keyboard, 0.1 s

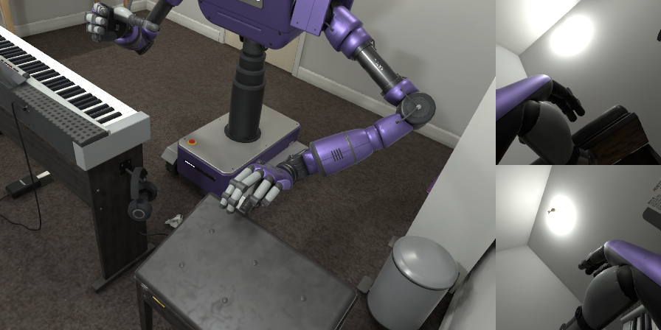R -342 530 1372, 71 -17 -69, -69 -35 -63, 168, tips 26 -18 216, 37 182 218, 7 183 219, -22 184 213, -49 181 180. L 67 912 889, -55 46 -70, 29 89 35, 91, tips 26 -17 218, 41 -134 219, 11 -134 219, -17 -70 115, -37 -69 103. Camera 1525, 8 63 78, 99 -12 0

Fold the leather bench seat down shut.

L> d7 f17 w9 k1 j1 x13 thumb 0 -2 -1
